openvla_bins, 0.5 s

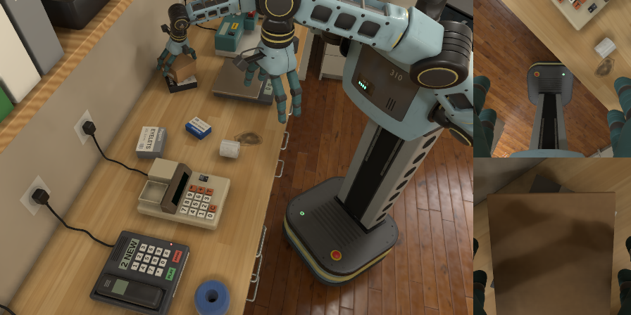R -233 -371 1379, -18 46 87, 71 -55 44, 112, tips 18 -75 126, 19 75 126, -19 75 126, -19 -75 126. L 74 -133 750, 0 62 78, -51 -67 54, 112, tips 19 66 131, 19 -66 131, -19 -66 131, -19 66 131. Camera 920, 0 -62 -78

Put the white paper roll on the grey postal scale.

148 131 78 128 121 119 250 128 138 132 128 117 133 128 116 132 128 140 132 128 128 128 128 128 128 255 128 128 128 128 128 128 128 128 128 128 128 128
